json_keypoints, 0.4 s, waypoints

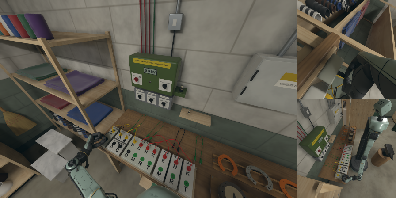R 600 -313 87, -39 -90 -18, 92 -40 0, 0, tips 21 44 130, 25 65 132, 8 53 82, -14 49 73. Base. Head -62 38. Camera 69 -75 838, 37 -70 -62, -88 -47 0
{"arm": {"points": [646.3, -204.1, 108.6, 590.4, -308.7, 87.4, 608.8, -316.6, 87.5], "thumb": [21.4, 44.4, 129.5], "index": [24.6, 65.3, 131.7], "middle": [8.2, 52.7, 82.2], "ring": [-13.8, 48.7, 73.3]}, "base": [0.0, 0.0, 0.000], "head": [-1.083, 0.664]}

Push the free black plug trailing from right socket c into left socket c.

{"arm": {"points": [646.2, -204.5, 114.1, 585.0, -306.8, 93.2, 613.4, -319.1, 93.1], "thumb": [21.9, 34.3, 128.5], "index": [23.3, 78.7, 130.8], "middle": [8.2, 52.2, 87.4], "ring": [-13.8, 48.7, 78.1]}, "base": [0.1, 0.0, -0.001]}
